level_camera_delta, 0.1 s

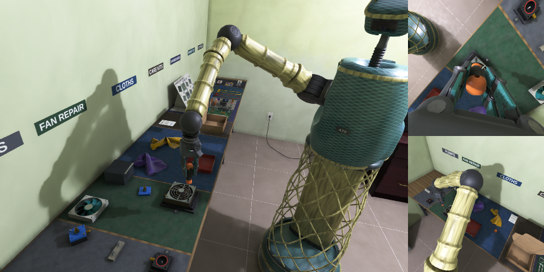R -28 620 814, 0 100 0, -97 0 -24, 30. Base. Camera 858, 3 48 88, 100 -6 0

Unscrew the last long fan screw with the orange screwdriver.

R499499500500500500470 B500500500
